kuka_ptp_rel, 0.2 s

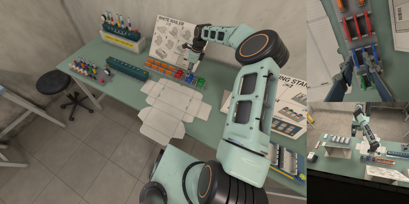R joints -4 64 38 61 -37 66 -49, 628 242 88, -1 -1 -100, 100 -1 -1, 24. Torso joints 401. Base. Camera -21 167 702, 45 25 -86, 48 -88 0

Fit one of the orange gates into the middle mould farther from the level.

PTP_REL {A1 0.01, A2 -0.05, A3 0.00, A4 0.07, A5 0.00, A6 -0.03, A7 0.03}
SET_base({forward 0.1, left 11.1, turn_left 0.00})
